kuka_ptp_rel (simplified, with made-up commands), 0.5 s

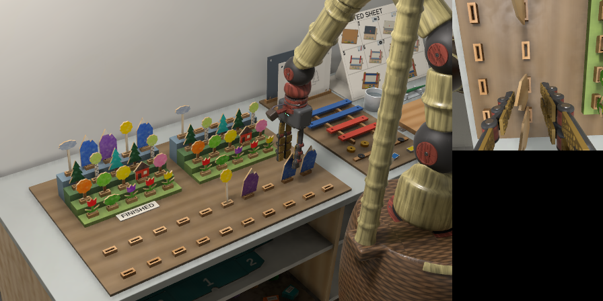R joints -23 8 38 106 0 28 94, 449 181 91, 0 0 -100, 95 33 0, 42. Torso joints 258. Base. Camera -1031 849 1155, 80 -26 -55, -28 -96 4

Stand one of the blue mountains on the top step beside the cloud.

PTP_REL {A1 0.10, A2 0.07, A3 0.03, A4 -0.05, A5 0.48, A6 -0.03, A7 -0.49}
GRIP(2.0)
